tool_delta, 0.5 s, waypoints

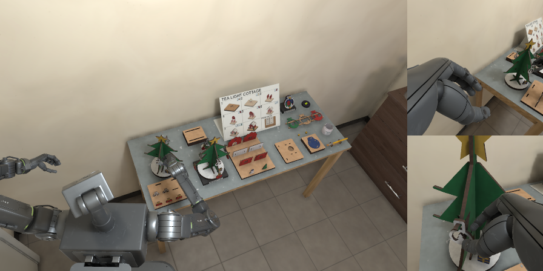R -153 1450 879, -62 76 17, 28 1 96, 8, tips 13 24 105, 13 54 106, 6 37 62, -8 34 55, -17 33 50. L -594 1217 695, 64 76 -6, -9 0 -100, 27, tips 13 -20 105, 18 -59 106, 4 -59 105, -10 -59 102, -23 -61 92. Base. Camera 2436, 4 80 59, 100 -5 0

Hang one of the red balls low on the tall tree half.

R456501438514499484501t500500500i500500500m500500499l500500500 L500500500500500500501t500500500i500499499m500500500r500501500l500500500 B500501500
